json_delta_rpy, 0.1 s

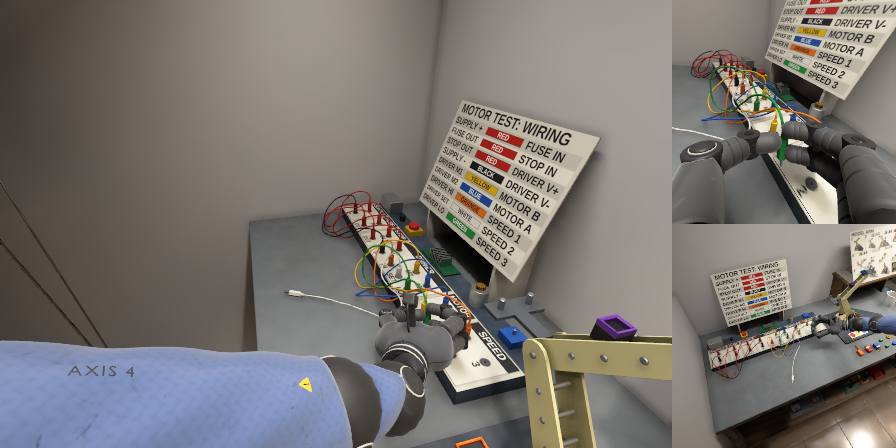R 882 -460 95, 70 64 -32, 70 -70 14, 1, tips 0 -15 158, 15 7 161, -15 12 160. Base. Camera 543 -840 538, 34 81 -47, 92 -39 0

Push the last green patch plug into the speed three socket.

{"arm": {"position": {"x": 5.2, "y": -7.6, "z": 2.6}, "rotation": {"roll": 2.7, "pitch": -0.7, "yaw": -6.2}, "grip": 0.00}}
